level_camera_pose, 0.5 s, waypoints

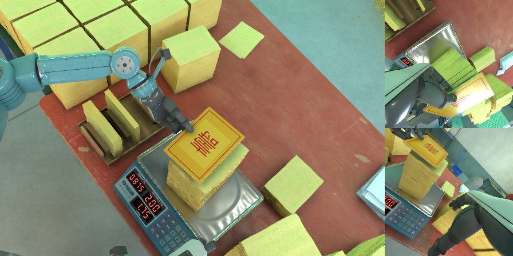R 75 780 79, 0 100 0, 83 0 56, 96, tips 15 -12 123, 21 106 124, 4 106 125. L 83 760 382, 78 1 -62, 3 -100 2, 0, tips 15 -39 124, 16 -53 125, 6 -45 62. Base. Camera 1075, 11 89 45, 99 -12 0
R519695270500600500583500556096t500500500i500500500m500500500 L521690346578501438503400502000t500500500i500500500m500500500 B500500500

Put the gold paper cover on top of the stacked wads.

L521694345579501438505400504000t500501500i500499500
